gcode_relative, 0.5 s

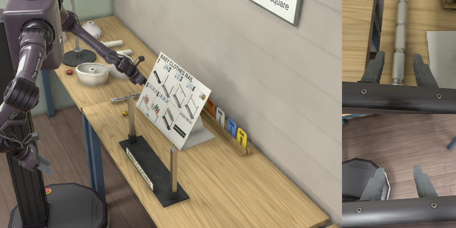R 71 -373 176, 62 17 -77, 26 -96 0, 44. L 517 406 61, 64 23 -74, 34 -94 0, 44. Base. Camera 382 -1884 1430, 9 82 -56, 99 -11 0

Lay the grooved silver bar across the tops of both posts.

T1 G91 G1 X0.2 Y-0.2 Z-0.3 A0.0 B0.2 C-0.2 S44.3
T2 G91 G1 X-0.4 Y-0.3 Z-40.3 A0.0 B-0.4 C0.0 S44.3
